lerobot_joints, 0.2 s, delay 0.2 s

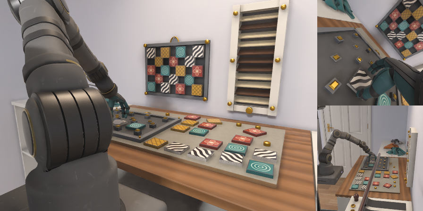R joints -74 36 -39 95 -9 28 53, 479 315 49, 1 0 -100, 100 1 1, 57, tips 13 3 105, 18 72 105, 3 73 105. Torso joints 478. Base. Camera -114 -268 270, 82 53 -21, 54 -84 -1
{"j1.pos": -74.1, "j2.pos": 36.0, "j3.pos": -39.0, "j4.pos": 95.4, "j5.pos": -9.3, "j6.pos": 27.8, "j7.pos": 53.2, "grip.pos": 70, "thumb_x.pos": 13.1, "thumb_y.pos": 3.3, "thumb_z.pos": 104.5, "index_x.pos": 17.8, "index_y.pos": 72.3, "index_z.pos": 105.3, "middle_x.pos": 3.3, "middle_y.pos": 72.8, "middle_z.pos": 105.2, "t1.pos": 477.6, "forward.pos": 0.0, "left.pos": 0.0, "turn_left.pos": 0.0}

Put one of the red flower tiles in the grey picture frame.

{"j1.pos": -58.5, "j2.pos": 27.5, "j3.pos": -34.9, "j4.pos": 100.4, "j5.pos": -7.5, "j6.pos": 23.5, "j7.pos": 37.1, "grip.pos": 82, "thumb_x.pos": 12.9, "thumb_y.pos": -0.6, "thumb_z.pos": 104.5, "index_x.pos": 17.8, "index_y.pos": 78.9, "index_z.pos": 105.3, "middle_x.pos": 3.3, "middle_y.pos": 78.5, "middle_z.pos": 105.2, "t1.pos": 477.5, "forward.pos": 0.0, "left.pos": -0.1, "turn_left.pos": 0.0}
